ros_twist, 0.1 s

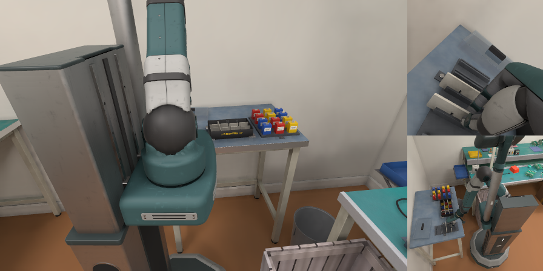R 7 470 34, -9 9 -99, 4 100 9, 0, tips 15 38 124, 17 52 126, 7 44 71. Base. Camera 144 -392 497, -4 87 -49, 100 2 -3

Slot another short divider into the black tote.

twist: {linear: {x: 0.000, y: 0.000, z: 0.031}, angular: {x: 0.00, y: 0.00, z: 0.00}}
gripper: {position: 0.000}
thumb: {thumb_x: 0.000, thumb_y: 0.000, thumb_z: 0.000}
index: {index_x: 0.000, index_y: 0.000, index_z: 0.000}
middle: {middle_x: 0.000, middle_y: 0.000, middle_z: 0.000}
cmd_vel: {linear: {x: 0.000, y: 0.000}, angular: {z: 0.00}}
